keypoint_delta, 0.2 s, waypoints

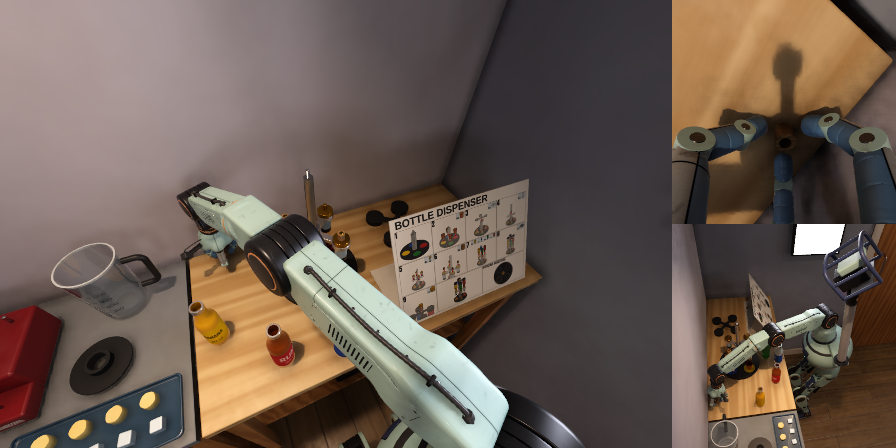R -351 693 508, -9 99 9, -42 -12 90, 36, tips 0 -25 146, 23 13 147, -23 13 146. Base. Camera 712, 0 73 68, 100 0 0

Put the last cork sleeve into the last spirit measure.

R500500500497499506503501494t500504500i496498500m503499500 B500500500
